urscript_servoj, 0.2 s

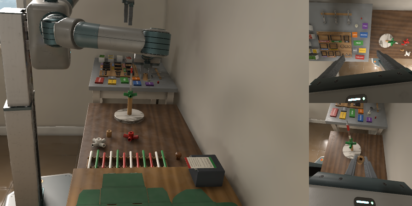R joints 93 41 -103 124 79 -45 11, 527 -30 330, 15 55 -82, 97 -25 0, 27. L joints 139 64 -124 96 111 -100 27, 534 490 550, 0 0 -100, 0 -100 0, 128. Torso joints 800. Base. Camera 82 -1501 803, 30 87 -38, 95 -30 8
servoj([1.6271, 0.7172, -1.7971, 2.1691, 1.3783, -0.7921, 0.1951]) # right
rq_move(202) # right
servoj([2.4345, 1.1178, -2.1673, 1.6702, 1.9346, -1.7368, 0.4736]) # left
rq_move(0) # left
set_torso([0.800])
set_base([0.000, 0.000, 0.0000])

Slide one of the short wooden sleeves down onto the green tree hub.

servoj([1.6664, 0.5607, -1.7266, 2.0431, 1.7018, -0.8396, -0.1826]) # right
rq_move(255) # right
set_base([0.000, 0.000, 0.0001])
